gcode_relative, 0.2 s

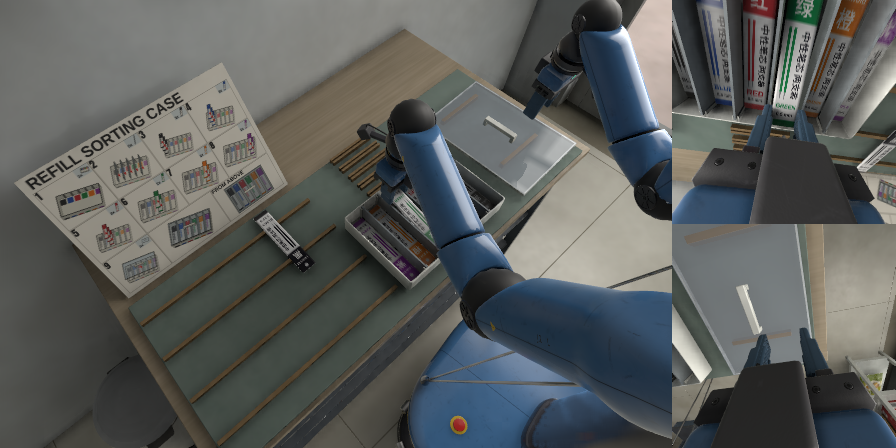R 376 -402 108, 10 -1 -99, -15 -99 0, 44. L 502 -42 69, 7 -1 -100, 15 99 0, 33. Base. Camera 246 395 830, 35 -34 -87, -76 -65 -5

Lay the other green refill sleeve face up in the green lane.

T2 G91 G1 X0.2 Y-0.3 Z-0.1 A0.0 B0.0 C0.0 S44.0
